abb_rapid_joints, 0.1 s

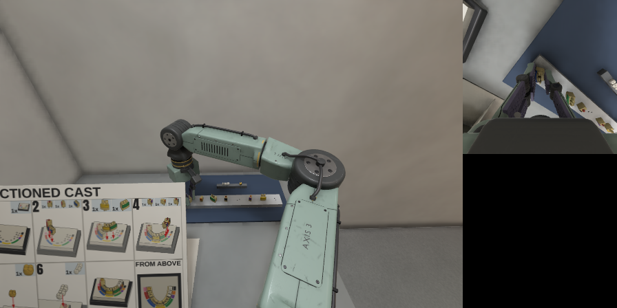R joints 25 103 -86 101 103 -92 26, 677 224 43, 0 0 -100, 77 -64 0, 15. Torso joints 618. Base. Camera 244 12 518, 83 12 -54, 14 -99 0
MoveAbsJ [25.2,102.8,-85.6,100.8,103.3,-91.7,26.1], vmax, fine, tool0;
g_MoveTo 14.9;
Set_torso [618.1];
Set_base [0.0,0.0,0.0];

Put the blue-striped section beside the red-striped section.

MoveAbsJ [25.2,103.2,-84.9,100.5,103.8,-92.4,26.0], vmax, fine, tool0;
g_MoveTo 7.3;
